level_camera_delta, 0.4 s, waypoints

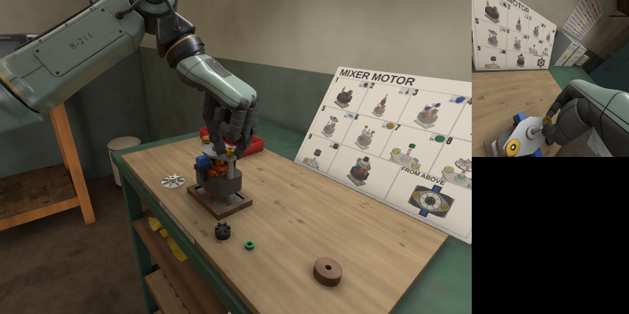R -7 194 444, 0 100 0, 93 0 -36, 5, tips 18 39 148, 21 73 150, 8 54 75, -13 52 67. Camera 350, 1 43 90, 100 -2 0

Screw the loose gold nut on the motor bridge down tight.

R501499499500503500501t500499500i500501500m500500500r500500500
